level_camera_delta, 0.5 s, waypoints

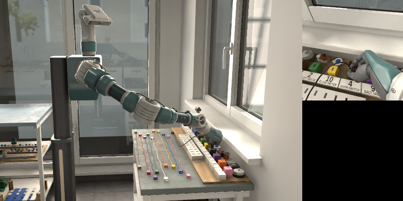R 328 551 1571, 1 84 54, 100 0 -2, 5, tips 16 33 124, 16 61 125, 6 45 65, -10 42 58, -22 41 53. Base. Camera 1434, 0 20 98, 100 -1 0

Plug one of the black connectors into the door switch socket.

R501496500500497500495t499506498i501493498m500500501r500500500l500500500 B500500500
